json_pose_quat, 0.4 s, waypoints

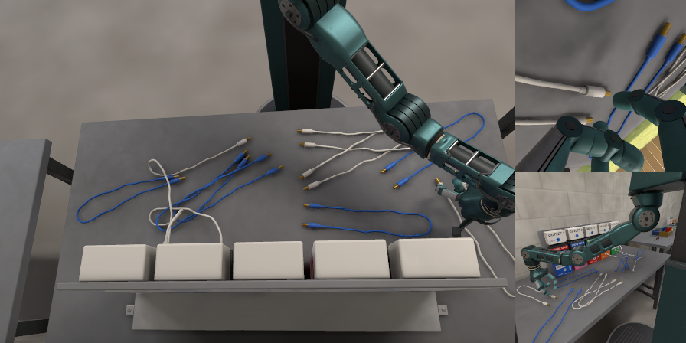R 421 360 807, -54 -20 -82, -77 -28 57, 35, tips 0 29 106, 21 12 152, -21 12 152. Base. Camera 685 -52 1799, -33 -10 -94, 2 99 -11
{"arm": {"position": [0.421, 0.360, 0.807], "rotation": [0.247, 0.782, -0.546, -0.172], "gripper": 0.035, "thumb": [0.000, 0.029, 0.106], "index": [0.021, 0.012, 0.152], "middle": [-0.021, 0.012, 0.152]}, "base": [0.000, 0.000, 0.000]}

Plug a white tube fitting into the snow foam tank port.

{"arm": {"position": [0.421, 0.360, 0.770], "rotation": [0.245, 0.784, -0.543, -0.172], "thumb": [0.000, 0.029, 0.105], "middle": [-0.020, 0.012, 0.153]}}
